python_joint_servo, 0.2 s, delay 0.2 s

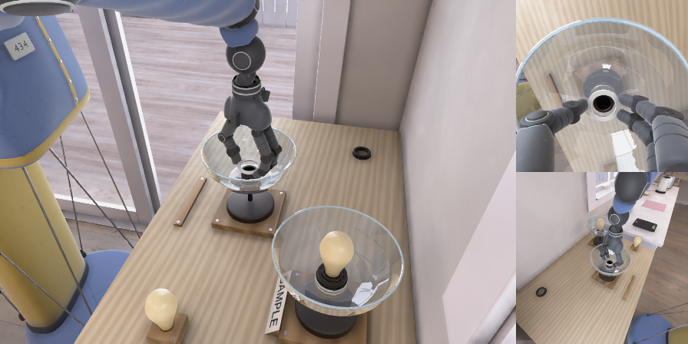R joints 115 32 -119 118 -67 12 -156, 663 -131 160, -1 0 -100, 86 -51 -1, 49, tips 0 -35 177, 15 37 178, -15 37 178. Torso joints 725. Base. Camera 743 -851 713, -6 78 -63, 100 7 -1
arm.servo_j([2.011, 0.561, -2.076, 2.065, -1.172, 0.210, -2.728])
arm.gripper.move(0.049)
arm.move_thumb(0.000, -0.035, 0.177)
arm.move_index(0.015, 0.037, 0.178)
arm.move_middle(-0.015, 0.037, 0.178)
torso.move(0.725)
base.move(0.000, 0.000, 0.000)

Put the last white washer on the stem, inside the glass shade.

arm.servo_j([1.991, 0.559, -2.082, 2.063, -1.164, 0.189, -2.729])
arm.gripper.move(0.034)
arm.move_thumb(0.000, -0.027, 0.175)
arm.move_index(0.015, 0.030, 0.177)
arm.move_middle(-0.015, 0.030, 0.177)
